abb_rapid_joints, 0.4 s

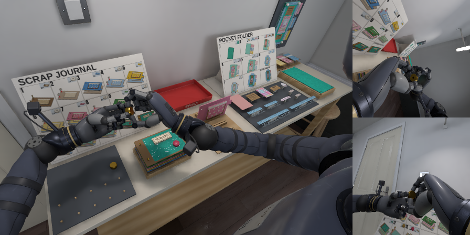R joints 39 19 -61 122 -33 -38 93, 491 117 253, 53 80 -29, 51 -3 86, 11, tips 17 28 106, 18 63 107, 6 44 71, -10 40 63, -21 39 56. L joints 45 52 -47 95 158 -56 26, 486 116 251, -53 -79 31, -76 60 25, 17, tips 15 -31 124, 24 -64 125, 6 -61 124, -10 -43 57, -22 -41 52. Torso joints 602. Base. Camera 106 206 598, 61 -39 -69, -50 -86 6
T_ROB_R: MoveAbsJ [39.1,19.4,-60.7,121.8,-32.8,-37.5,93.3], vmax, fine, tool0;
T_ROB_R: g_MoveTo 10.8;
T_ROB_R: Set_thumb [17.2,27.5,105.6];
T_ROB_R: Set_index [18.0,63.0,107.4];
T_ROB_R: Set_middle [6.2,43.7,70.6];
T_ROB_R: Set_ring [-9.7,40.2,62.8];
T_ROB_R: Set_little [-20.8,39.4,56.4];
T_ROB_L: MoveAbsJ [44.6,52.2,-47.2,94.9,157.6,-56.4,26.0], vmax, fine, tool0;
T_ROB_L: g_MoveTo 17.0;
T_ROB_L: Set_thumb [15.5,-30.5,124.4];
T_ROB_L: Set_index [23.6,-64.3,125.5];
T_ROB_L: Set_middle [6.5,-60.9,124.5];
T_ROB_L: Set_ring [-10.1,-42.7,57.4];
T_ROB_L: Set_little [-21.6,-41.4,52.4];
Set_torso [602.3];
Set_base [0.0,0.0,0.0];

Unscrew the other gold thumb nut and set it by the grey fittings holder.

T_ROB_R: MoveAbsJ [39.1,19.4,-60.7,121.8,-32.9,-37.5,93.3], vmax, fine, tool0;
T_ROB_R: g_MoveTo 7.5;
T_ROB_R: Set_thumb [17.6,29.0,105.0];
T_ROB_R: Set_index [18.7,58.8,106.0];
T_ROB_R: Set_middle [6.2,43.8,65.6];
T_ROB_R: Set_ring [-9.7,40.2,58.9];
T_ROB_R: Set_little [-20.8,39.8,53.6];
T_ROB_L: g_MoveTo 2.0;
T_ROB_L: Set_thumb [17.2,-37.5,122.7];
T_ROB_L: Set_index [22.9,-59.4,124.7];
T_ROB_L: Set_middle [6.5,-59.9,124.9];
T_ROB_L: Set_ring [-10.1,-42.8,57.0];
T_ROB_L: Set_little [-21.2,-41.5,52.5];
